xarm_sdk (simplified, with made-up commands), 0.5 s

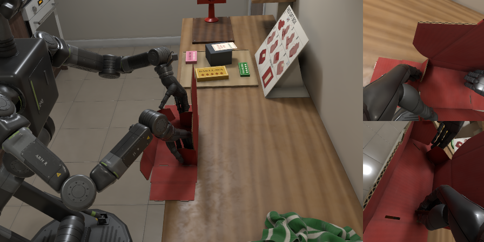R 535 -91 879, 26 -22 -94, 40 91 -11, 0, tips 14 36 124, 22 48 124, 4 48 123, -12 48 120, -27 48 109. L 505 119 939, -23 -77 -60, -80 -19 56, 96, tips 15 8 124, 18 -106 124, 4 -101 125, -13 -102 122, -28 -101 104. Base. Camera 580 -1082 1746, -3 81 -58, 100 0 -5
right.set_servo_cartesian([534.7, -90.8, 878.8, -173.4, 18.9, 158.5])
right.set_gripper_position(0)
right.move_thumb(13.8, 35.8, 124.0)
right.move_index(21.6, 47.9, 123.9)
right.move_middle(3.6, 48.1, 123.3)
right.move_ring(-12.4, 48.0, 120.3)
right.move_little(-26.8, 48.4, 108.6)
left.set_servo_cartesian([504.7, 119.0, 939.3, 136.7, -34.9, -48.3])
left.set_gripper_position(850)
left.move_thumb(14.9, 7.5, 124.4)
left.move_index(17.6, -106.2, 123.7)
left.move_middle(3.5, -101.1, 125.0)
left.move_ring(-12.8, -101.5, 121.6)
left.move_little(-27.7, -100.9, 104.2)
base.move(0.0, 0.0, 0.0)

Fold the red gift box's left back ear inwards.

right.set_servo_cartesian([533.2, -93.8, 863.1, -172.8, 18.0, 158.9])
right.move_thumb(18.0, 63.7, 111.9)
right.move_index(19.8, 37.3, 118.9)
right.move_middle(4.6, 44.6, 121.5)
right.move_ring(-12.2, 47.2, 120.0)
right.move_little(-26.7, 48.2, 108.6)
left.set_servo_cartesian([527.8, 61.1, 934.1, 141.7, -35.6, -53.6])
left.set_gripper_position(811)
left.move_thumb(14.9, 7.2, 124.6)
left.move_index(22.1, -97.5, 126.3)
left.move_middle(4.3, -101.0, 125.2)
left.move_ring(-12.7, -101.0, 121.6)
left.move_little(-27.6, -101.1, 104.4)
base.move(-0.1, 0.0, -0.1)
